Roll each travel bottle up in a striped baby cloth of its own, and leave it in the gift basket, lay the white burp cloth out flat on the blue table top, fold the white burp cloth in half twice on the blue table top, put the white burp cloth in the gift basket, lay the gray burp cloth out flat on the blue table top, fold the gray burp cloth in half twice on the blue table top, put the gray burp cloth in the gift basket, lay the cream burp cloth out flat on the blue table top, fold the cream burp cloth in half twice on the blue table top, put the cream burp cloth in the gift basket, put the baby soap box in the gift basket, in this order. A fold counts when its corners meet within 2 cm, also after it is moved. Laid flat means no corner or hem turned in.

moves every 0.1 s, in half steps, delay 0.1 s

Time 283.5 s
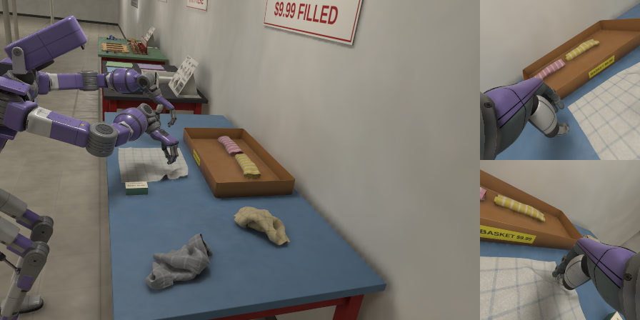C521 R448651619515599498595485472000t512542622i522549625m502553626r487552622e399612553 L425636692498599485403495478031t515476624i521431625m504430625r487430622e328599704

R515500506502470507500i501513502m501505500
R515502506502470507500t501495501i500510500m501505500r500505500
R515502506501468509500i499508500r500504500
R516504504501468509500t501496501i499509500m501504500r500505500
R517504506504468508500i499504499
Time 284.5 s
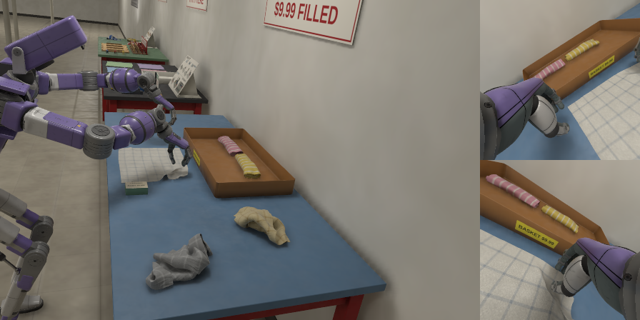C521 R456654622500600505597499525029t515525624i521569626m504569625r487569622e399612546 L425636692498599485403495478031t515476624i521431625m504430625r487430622e328599704

R507530505t500495500
R506530502
R502530501500500500500
R502522501
R500514500
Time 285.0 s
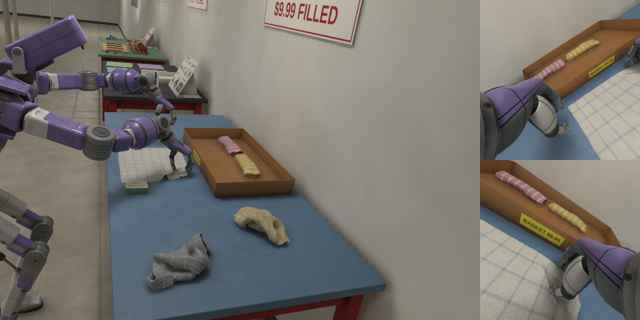C521 R458661623499600505596500528039t515520624i521573625m504574625r487575622e398614547 L425636692498599485403495478031t515476624i521431625m504430625r487430622e328599704

R500506500
hold
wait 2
R500504500
R500506500
R500508500
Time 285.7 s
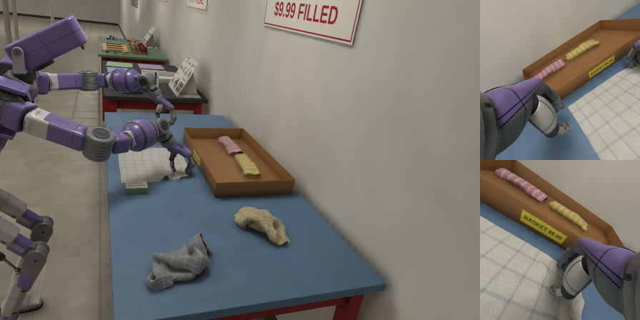C521 R458663623499600505596500528039t515520624i521574625m504574625r487575622e398615547 L425636692498599485403495478031t515476624i521431625m504430625r487430622e328599704

hold
R498508499
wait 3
Rm500501501
hold
Rm500502501
hold
Rt500504501i500497501m500497501r501495500
Rt500505500i500496500m500496500
R500510500t500505500i500495500m500496500r500495500
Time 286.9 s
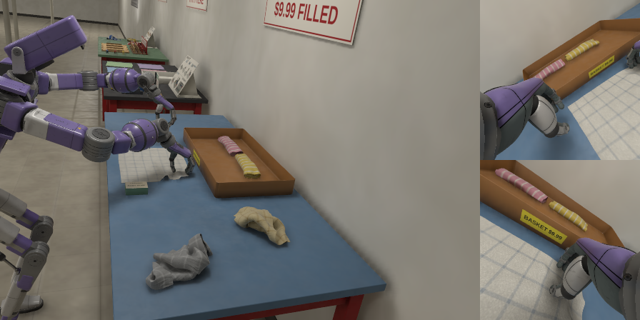C521 R458663623500600505596499528037t515521625i521572626m504573625r488572622e398615547 L425636692498599485403495478031t515476624i521431625m504430625r487430622e328599704

R500510500t500506500i500494500m500495500r500495500
Rr500495500
Rt500506500i500495500m500496501r500494500
R501508498t500507500i500494500m500496501r500495500
Rt500507499i500494500m500495500r500494500
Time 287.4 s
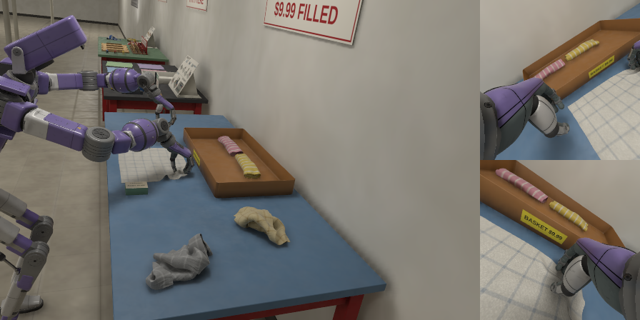C521 R458663624499600505596500528022t515527625i521563626m504565625r488563622e398615547 L425636692498599485403495478031t515476624i521431625m504430625r487430622e328599704

Rt500506499i500494500m500495500r500494500
Rt500506500i500494500m500495500r500494500
R498508499i500494500m500496501r500494500
Rt500505500i500493500m500496501r500494500
Rt500507499i500493499m500495500r500494500
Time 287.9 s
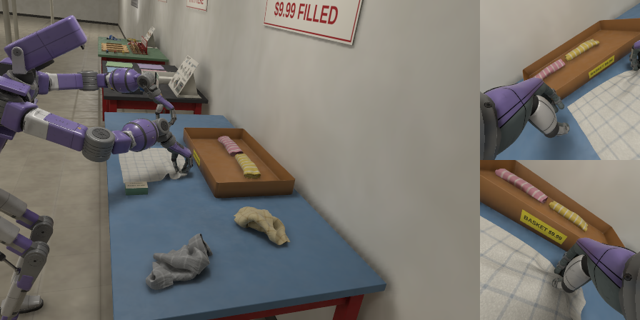C521 R458663624499600505596499528009t515534625i521556626m504558625r488555622e398615547 L425636692498599485403495478031t515476624i521431625m504430625r487430622e328599704

Rt500507499i500491498m500495500r500494500
Rt500506499m500495500r500495499
Rt500501500m500495500
Rt501508498m500498499
Rt502522492i499488495m500495497
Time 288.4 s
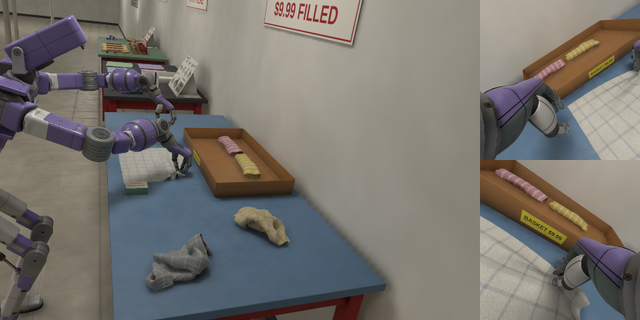C521 R458663624499600505596499528001t515535625i521550626m504552626r488547621e398615547 L425636692498599485403495478031t515476624i521431625m504430625r487430622e328599704

Rt504534484i498481491m501492495
Rt504538481i497478489m501490495
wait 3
R501508498
hold
hold
